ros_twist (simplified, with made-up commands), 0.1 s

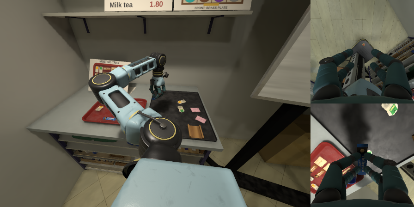R 116 -658 952, -1 0 -100, -77 63 0, 6, tips 19 -10 130, 19 11 130, -19 10 130, -19 -11 130. L 265 288 1070, 0 1 -100, 71 -70 0, 40, tips 19 28 131, 19 -28 131, -19 -28 131, -19 28 131. Base. Head -83 37. Camera 62 -87 1315, 10 -79 -60, -99 -12 0

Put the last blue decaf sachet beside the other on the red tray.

right_twist: {linear: {x: 0.216, y: 0.047, z: 0.000}, angular: {x: -0.01, y: 0.01, z: 1.49}}
right_gripper: {position: 0.000}
right_thumb: {thumb_x: 0.000, thumb_y: 0.000, thumb_z: 0.000}
right_index: {index_x: 0.000, index_y: 0.000, index_z: 0.000}
right_middle: {middle_x: 0.000, middle_y: 0.000, middle_z: 0.000}
right_ring: {ring_x: 0.000, ring_y: 0.000, ring_z: 0.000}
left_twist: {linear: {x: 0.000, y: 0.000, z: 0.000}, angular: {x: 0.00, y: 0.00, z: 0.00}}
left_gripper: {position: 0.040}
left_thumb: {thumb_x: 0.000, thumb_y: 0.000, thumb_z: 0.000}
left_index: {index_x: 0.000, index_y: 0.000, index_z: 0.000}
left_middle: {middle_x: 0.000, middle_y: 0.000, middle_z: 0.000}
left_ring: {ring_x: 0.000, ring_y: 0.000, ring_z: 0.000}
cmd_vel: {linear: {x: 0.000, y: 0.000}, angular: {z: 0.00}}
head: {pan: 0.00, tilt: 0.00}
